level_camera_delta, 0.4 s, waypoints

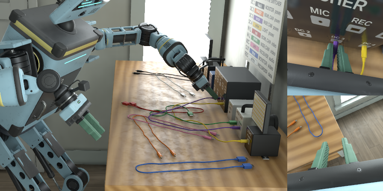R -115 525 1158, 70 71 -12, -18 0 -98, 30. L 353 634 1853, 70 71 -1, 1 -2 -100, 10. Base. Camera 679, 1 33 94, 100 -4 0

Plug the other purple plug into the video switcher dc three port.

R501500500500500500500 L509500500500500498490
